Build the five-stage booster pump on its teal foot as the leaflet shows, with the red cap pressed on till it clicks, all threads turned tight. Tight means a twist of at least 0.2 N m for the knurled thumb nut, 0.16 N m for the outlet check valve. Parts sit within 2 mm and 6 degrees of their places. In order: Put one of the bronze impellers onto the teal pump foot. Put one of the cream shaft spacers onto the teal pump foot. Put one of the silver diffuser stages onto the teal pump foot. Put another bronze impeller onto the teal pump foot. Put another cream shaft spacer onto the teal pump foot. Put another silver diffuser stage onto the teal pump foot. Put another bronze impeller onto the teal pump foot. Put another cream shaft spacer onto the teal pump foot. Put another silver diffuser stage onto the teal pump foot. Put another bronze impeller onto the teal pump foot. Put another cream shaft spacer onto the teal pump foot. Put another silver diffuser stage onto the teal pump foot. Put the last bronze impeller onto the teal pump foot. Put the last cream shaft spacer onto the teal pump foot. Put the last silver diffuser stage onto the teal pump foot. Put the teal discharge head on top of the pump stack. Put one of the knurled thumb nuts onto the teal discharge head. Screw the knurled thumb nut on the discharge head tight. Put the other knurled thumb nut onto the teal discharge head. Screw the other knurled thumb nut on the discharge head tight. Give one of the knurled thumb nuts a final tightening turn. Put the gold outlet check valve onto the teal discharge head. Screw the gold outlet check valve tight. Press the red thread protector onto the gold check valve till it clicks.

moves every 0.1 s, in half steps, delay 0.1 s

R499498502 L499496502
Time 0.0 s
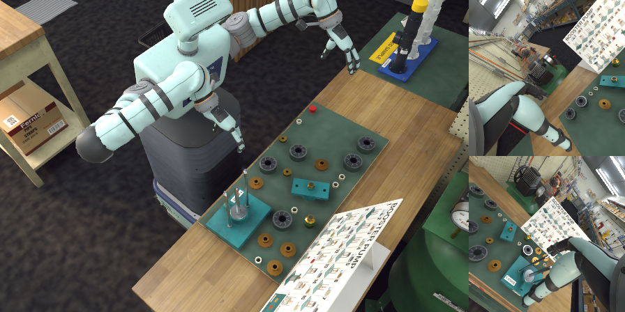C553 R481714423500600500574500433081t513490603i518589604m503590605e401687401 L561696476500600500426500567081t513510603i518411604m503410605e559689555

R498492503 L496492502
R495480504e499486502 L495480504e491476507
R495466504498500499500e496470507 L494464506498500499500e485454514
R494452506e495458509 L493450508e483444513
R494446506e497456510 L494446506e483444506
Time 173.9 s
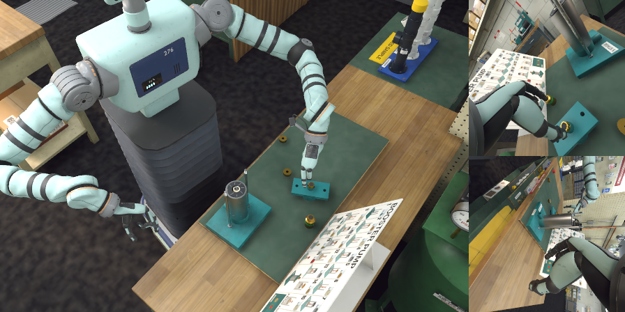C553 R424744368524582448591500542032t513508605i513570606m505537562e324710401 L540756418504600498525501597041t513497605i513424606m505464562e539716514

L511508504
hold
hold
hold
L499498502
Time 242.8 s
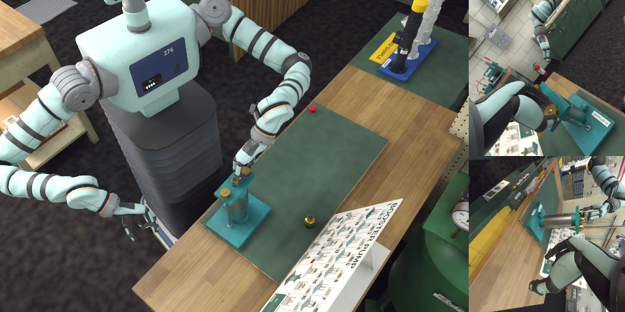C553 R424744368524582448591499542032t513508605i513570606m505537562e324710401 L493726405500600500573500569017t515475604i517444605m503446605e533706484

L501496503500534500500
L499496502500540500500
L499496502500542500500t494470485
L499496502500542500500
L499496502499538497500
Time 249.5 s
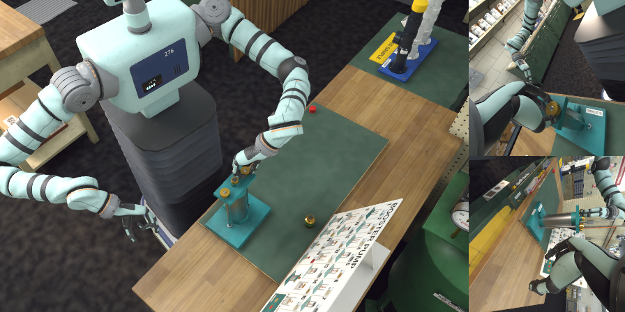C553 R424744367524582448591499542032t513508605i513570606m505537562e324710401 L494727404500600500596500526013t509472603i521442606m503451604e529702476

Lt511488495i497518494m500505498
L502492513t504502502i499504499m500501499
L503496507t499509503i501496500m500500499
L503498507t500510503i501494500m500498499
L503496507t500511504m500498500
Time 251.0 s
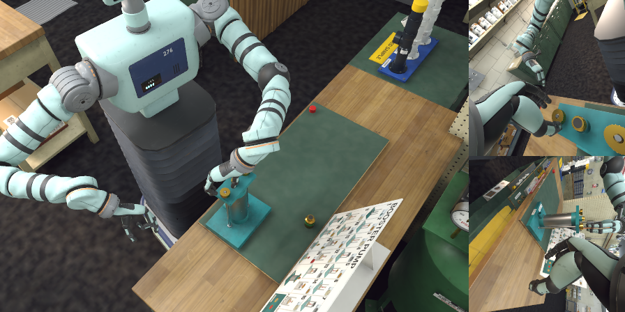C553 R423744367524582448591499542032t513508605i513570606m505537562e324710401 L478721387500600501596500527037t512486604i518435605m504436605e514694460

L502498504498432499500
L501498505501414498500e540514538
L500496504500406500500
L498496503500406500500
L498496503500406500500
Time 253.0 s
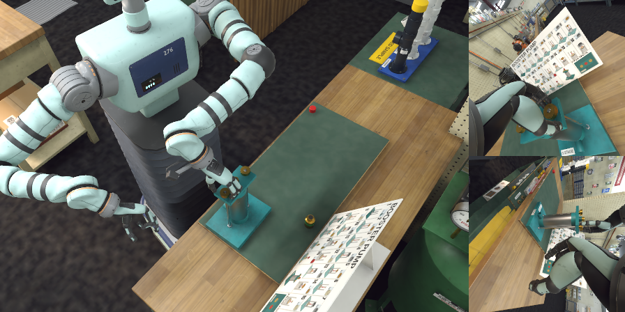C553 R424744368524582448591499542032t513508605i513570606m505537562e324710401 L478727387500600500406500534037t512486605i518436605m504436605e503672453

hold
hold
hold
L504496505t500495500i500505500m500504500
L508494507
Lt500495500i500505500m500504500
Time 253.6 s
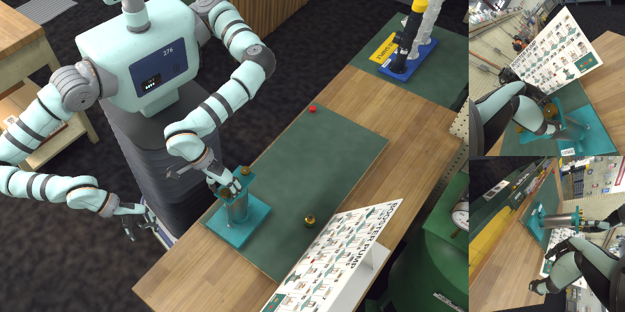C553 R424744368524582448591499542032t513508605i513570606m505537562e324710401 L478727388500600500406500534033t512484605i518438605m504438605e503673453

Lt500495500i500505500m500504500
Lt500496500i500505500m500504500
Lt500496500i500499500m500504500
Lt500495500i500499500m500504501
Lt500499499i500502499m500499500
Lt501487496i499511497m500504498
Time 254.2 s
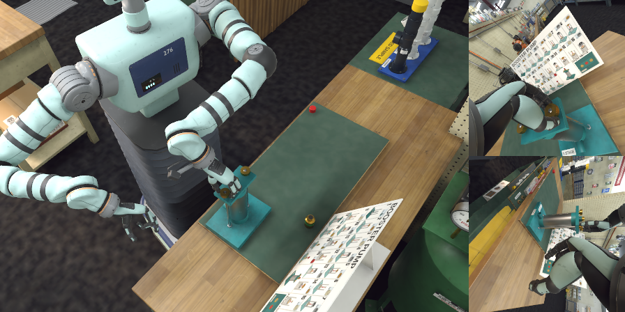C553 R424744368524582448591499542032t513508605i513570606m505537562e324710401 L478726388500600500406500534022t513477605i518441605m504443606e504672453

L502498504502502501500t503475490i499519494m500509496
L502496504499518502500t503473489i499520494m500510496
L501496505499538502500t502476491i499517495m500508497
L501496505500560500500t501478492i499515496
L502496504500578500500t500477491i499517495e558556535
L501498503499584502500i500518494m501505498
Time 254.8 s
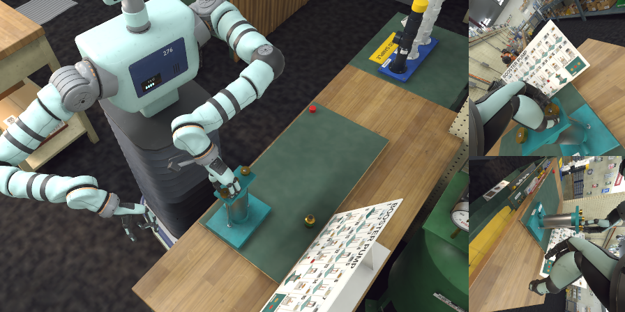C553 R424744368525582448591499542032t513508605i513570606m505537562e324710401 L479726388500600501419499558018t515475604i517443605m503446604e511677457

L499498502499586502500t499475489i500520492m501505497
L497498501500588500500t497473487i500523491m501506497
L497496501497588501500t497475489i500520492m500505498
L496496502499588502500t497473487i501522491
L496496502500588500500t497471486i502524491m501506498
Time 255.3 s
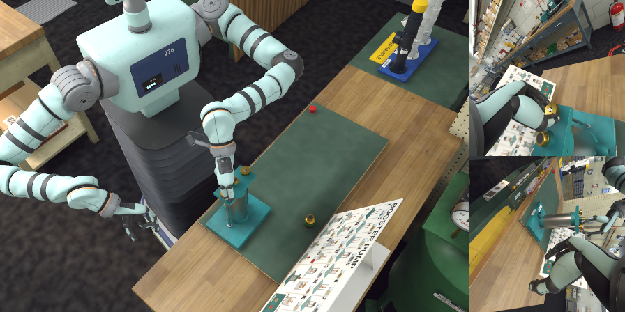C553 R424744368524582448591500542032t513508605i513570606m505537562e324710401 L479726388500600501478499597016t517474604i515443605m503448604e524690468

L496496502499586502500t496472486
L496496502499586502500m501506497
L496496502500588500500t495472486i505525490
L495496501500588500500
L493496503499588502500t494473487
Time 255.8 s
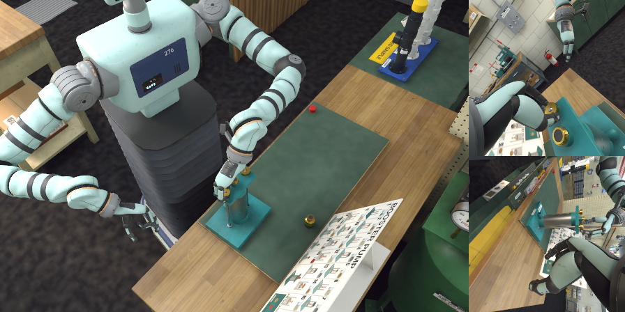C553 R424744368524582448591500542032t513508605i513570606m505537562e324710401 L480727388500600501562500579015t517473603i512442605m502448604e525696470

L493496503499586502500
L492494505500572500500t492473487
L494494506500552500500
L493494508500530500500
Lt491472486i504526489
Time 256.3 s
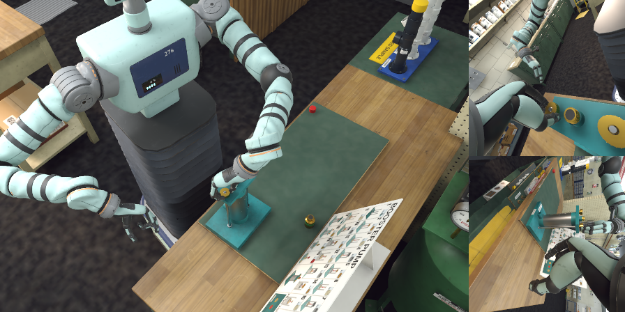C553 R424744367524582448591499542032t513508605i513570606m505537562e324710401 L480727387499600500597501523015t517473604i512443605m502449603e515695461

hold
Lt490472486i502525490m501505498
Lt498478491i497517494m501504498
Lt500492498i495504499m501503499
Lt504501500i494494501m500501499
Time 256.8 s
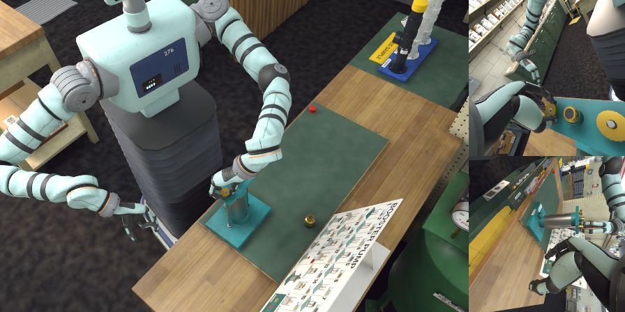C553 R424744368524582448591500542032t513508605i513570606m505537562e324710401 L479727388499600500598501519014t511474603i526449604m502447604e514695460

L496496502501502498500t504501500i496495501m500500499
Lt503501499i498495500m500499499
Lt501501500i499496500m500498500
Lt500505500i499494500m500495501
Lt499508500i499494500m501492501
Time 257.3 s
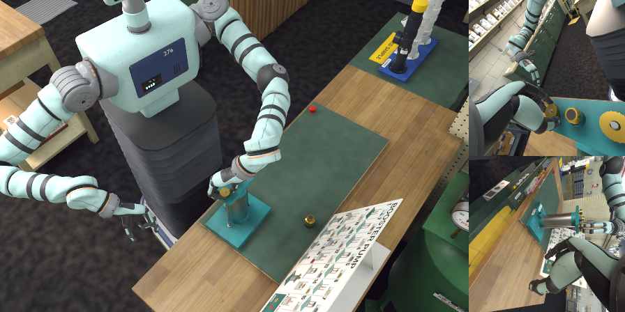C553 R424744367524582448591499542032t513508605i513570606m505537562e324710401 L479726387499600500598501518023t514479604i519440605m502445603e513694460

Lt499507500i499497500m501492501
Lt499504500
hold
hold
L500496504500496500500
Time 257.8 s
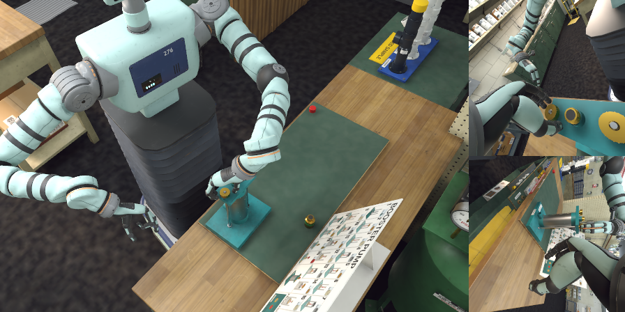C553 R424744368524582448591499542032t513508605i513570606m505537562e324710401 L479726387499600500598501518037t513486604i518435605m503437605e513694459

L501496505500480500500
L501498505500458500500
L500498504500432500500
L500498504500412500500
L501496505500404500500e540498538
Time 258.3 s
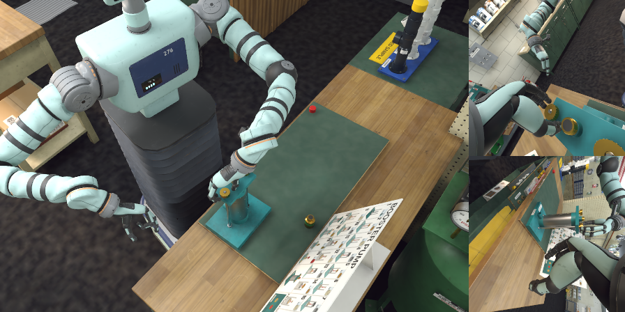C553 R424744368525582448591499542032t513508605i513570606m505537562e324710401 L479727388500600501584499555038t513486604i518435605m503436605e520696465

L500496504500402500500
L497498505500400500500t504502501
L498498508498402499500t503504501
L499496506498402499500e486470480
L501496503500400500500
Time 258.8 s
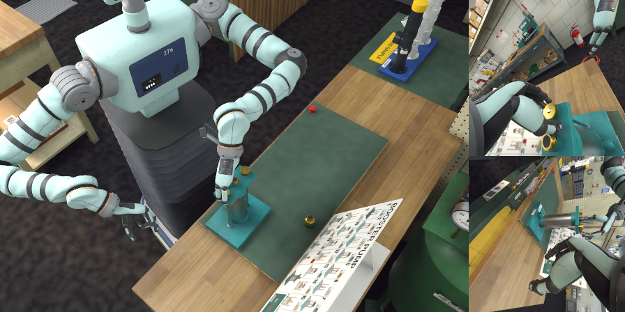C553 R424744368525582448591499542032t513508605i513570606m505537562e324710401 L479726388500600501506499600037t513486604i518435605m503436605e527690470

L500496500500400500500t499500500
L499496502500400500500
L499496502501402498500
R500496504 L498496503502406497500
L498494503501422498500
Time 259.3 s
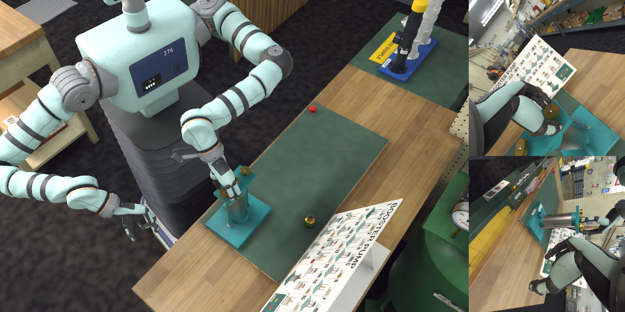C553 R424744367524582448591499542032t513508605i513570606m505537562e324710401 L479727388498600500424499565037t512486604i518435605m503436605e515679459

L500494504499442497500
L500496504501468498500
L501496503
hold
hold
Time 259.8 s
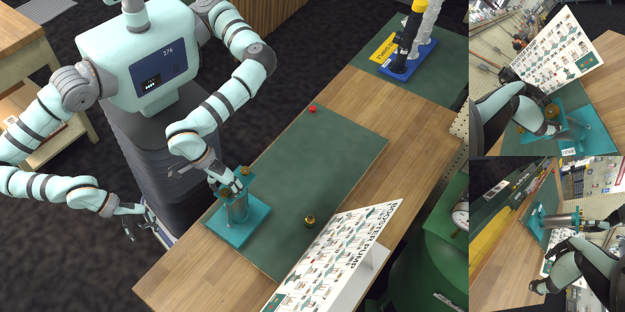C553 R424744368524582448591499542032t513508605i513570606m505537562e324710401 L479726388499600500406499533037t512486604i518435605m503436605e504672453

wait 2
Lt500495500i500505500m500504501
L501494503498500499500
Lt500495500i500505500m500505500
Lt500496500i500505500m500506500
Lt500496500i500505500m500506500
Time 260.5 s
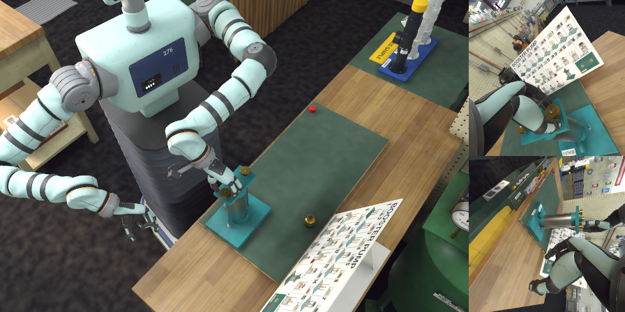C553 R424744368524582448591499542032t513508605i513570606m505537562e324710401 L479726388500600500406500534029t513482605i518440605m503440606e504671453

Lt500496500i500505500m500505500
Lt500496500i499500500m500506500
Lt500498500m500506500
Lt501494499i500506499m500502499
L500498504500504500500t502482494i500515496m501506497
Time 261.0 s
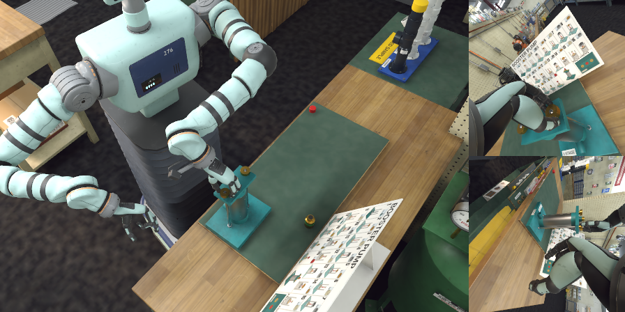C553 R424744368524582448591499542032t513508605i513570606m505537562e324710401 L479726388500600500406500534021t513478605i517443606m503447606e504671453

L500498504500518500500t502475491i500518494m501508496
L500498504500536500500t502477491i499517494m501508496
L500498504500558500500t502476491i498519493m500509496
L499498502500574500500t501473489i498521492m500510496
L499496502500582500500t499470487i499524490
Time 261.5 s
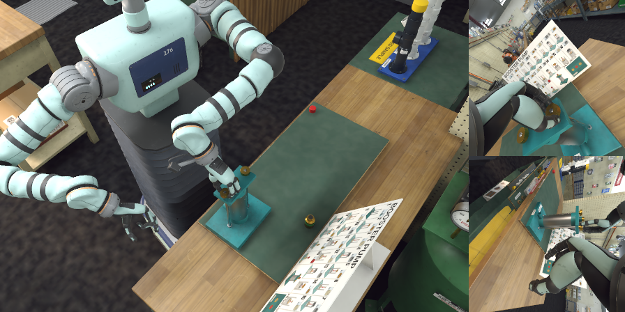C553 R424744368525582448591499542032t513508605i513570606m505537562e324710401 L479726388500600500418500557016t516476604i517444606m503449605e511675457

L499496502499584502500t498468485i501526489m501509496
L497498501499584502500t495468485m501507496
L499496502500584500500i494524490m502508496
L498496503500586500500t491470485i497525489
L497496501499586502500t489472486i498528488
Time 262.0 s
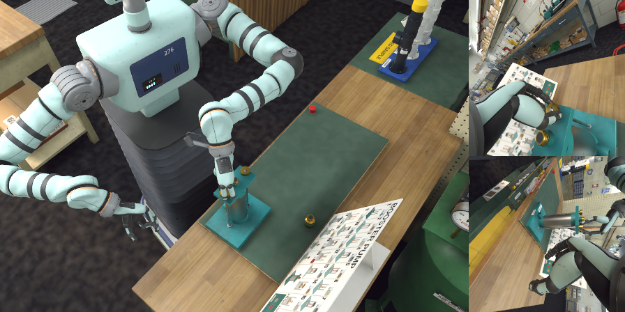C553 R424744368524582448591499542032t513508605i513570606m505537562e324710401 L479726388500600500481500598012t523472603i518443606m502452604e524687467

L496496500500586500500
L495494501500584500500t483474487i500530487
L493494503502584501500e485528491
L492494505502586501500t480474487i498529487
L492494505502588501500
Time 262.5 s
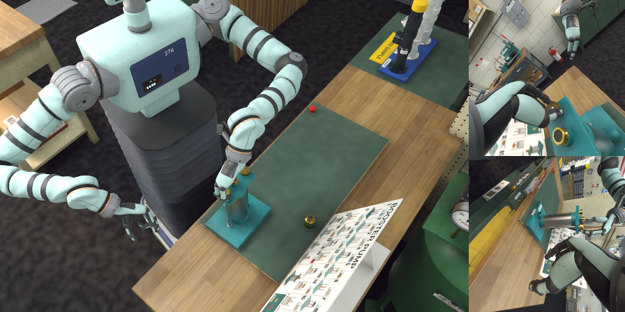C553 R424744367524582448591500542032t513508605i513570606m505537562e324710401 L480726387501600500556500583009t528470602i518443606m502455604e526695470

L491494507502586501500t478475486i499526489
L492492509500570500500t487476488
L491490511500552500500
L490492513501530498500
L492492514501514498500
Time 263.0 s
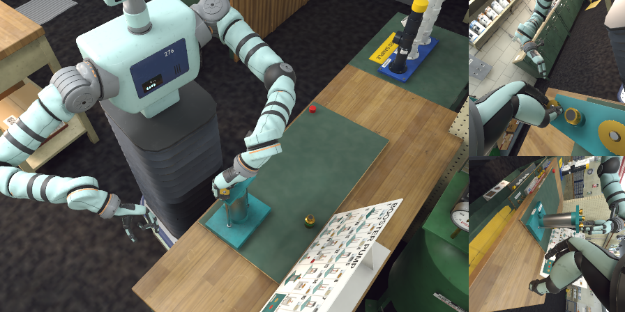C553 R424744367524582448591499542032t513508605i513570606m505537562e323710401 L480727386499600499595501532006t529469602i515441606m504460601e517695463

Lt490475488m500497501
hold
Lt496482492i500521493
Lt497494498i500508498m500499500
Lt499501500i500499500
Lt499502500i500499500m500498500
Lt499502500i500499500m500497500
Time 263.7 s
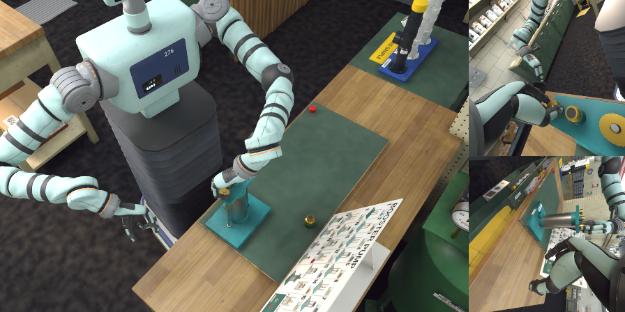C553 R424744367524582448591499542032t513508605i513570606m505537562e323710402 L480727386500600499596501527006t531469602i517440606m504461601e516695462

Lt499502500i500499500m500496500
Lt497507501i500496499m500490501
Lt490514503i500491499m499479503
Lt488513503i501492499m500476504
Lt488509502i501497500m501475505
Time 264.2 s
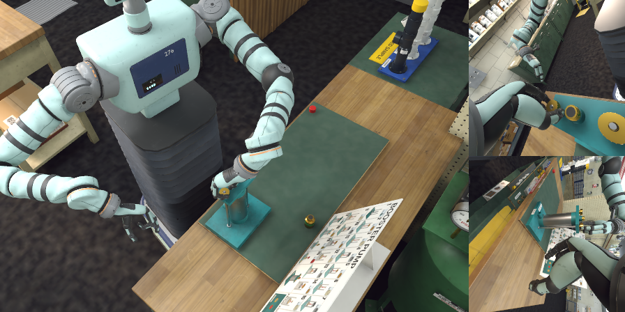C553 R424744367524582448591500542032t513508605i513570606m505537562e323710402 L480726387500600499596500527018t527476603i517435606m503456599e516695462

Lt492504500i501503500m501474504
Lt495501500i500505500m502478503
Lt497501500i500504500m500499501
Lm500508501
L503500502502496501500
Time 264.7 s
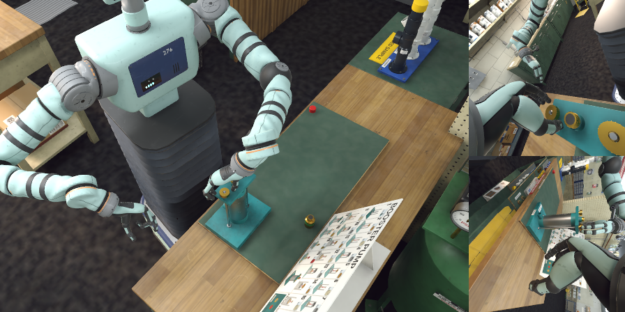C553 R423744368525582448591499542032t513508605i513570606m505537562e324710401 L478726388500600499596500527042t514485605i518435605m504426605e516695462

L501498503500478500500t499500500i500501500m500505500
L500496504500456500500
L501496505500430500500
L501496505500410500500
L500496504500402500500
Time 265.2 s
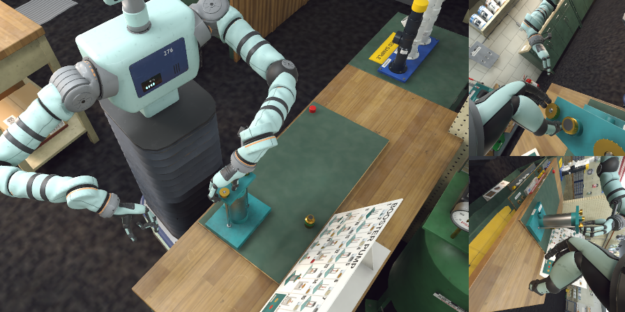C553 R424744368525582448591499542032t513508605i513570606m505537562e324710401 L479726387500600500583499556037t513486605i518436605m504435605e521696467

L497498505500400500500e521474515
L499498506498400499500t503503500
L499496506498400499500t502503500
L500496504498400499500
L501496503498402499500
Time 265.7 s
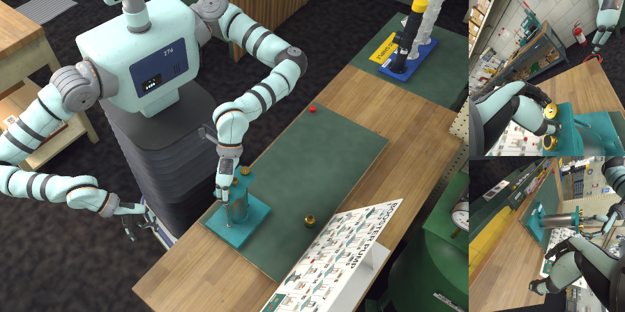C553 R424744368524582448591499542032t513508605i513570606m505537562e324710401 L479726388500600501503499600037t513485604i518436605m504435605e526688469

L500496500498420499500
L500496500500442500500
L501496503501468498500t499500500
L501496505
hold
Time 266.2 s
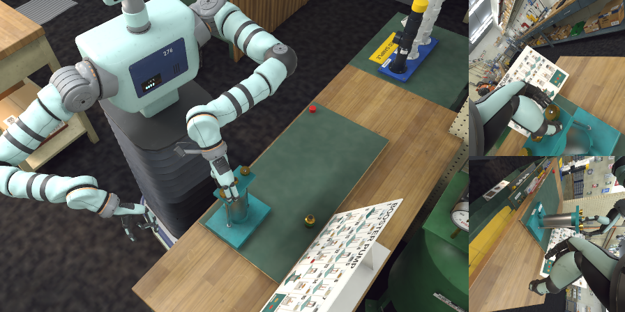C553 R424744367524582448591499542032t513508605i513570606m505537562e324710401 L479726388500600500443500582037t513486604i518436605m504435605e518679462

L500496504500500500500
hold
hold
hold
hold
